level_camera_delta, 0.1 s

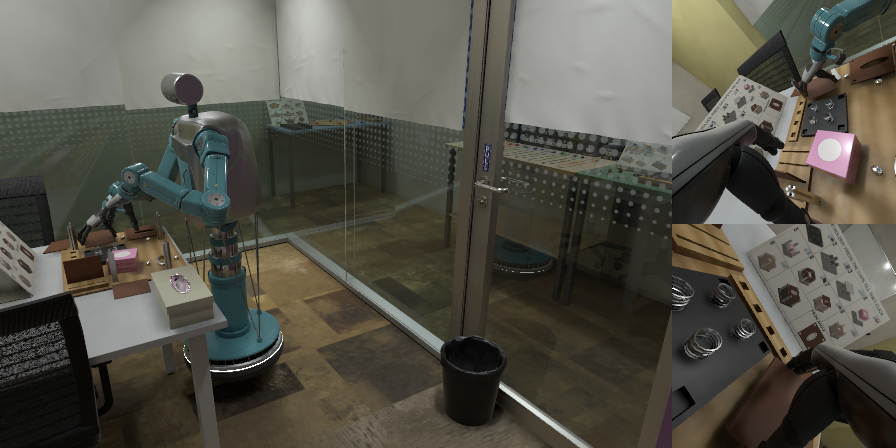R -1005 724 1877, -16 97 16, -77 -3 -63, 96, tips 15 -17 121, 21 111 121, 4 111 122. L -759 564 1586, 0 100 0, 96 0 -27, 96, tips 15 12 123, 21 -105 125, 4 -106 125. Base. Camera 1517, -1 34 94, 100 2 0

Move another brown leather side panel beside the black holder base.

R500500500t500512503i499492503m500495501 L500500500t500500501i500499500m500500500
